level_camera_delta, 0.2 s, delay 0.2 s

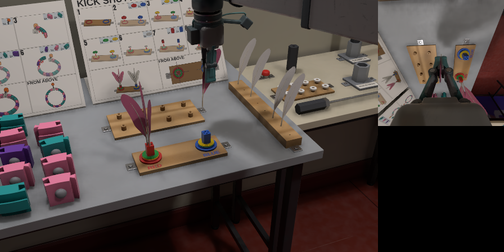R 37 442 932, 2 100 1, 33 0 -95, 0. Base. Camera 585, -1 53 85, 100 3 0

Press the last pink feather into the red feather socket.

R429496400500499499500 B500500500
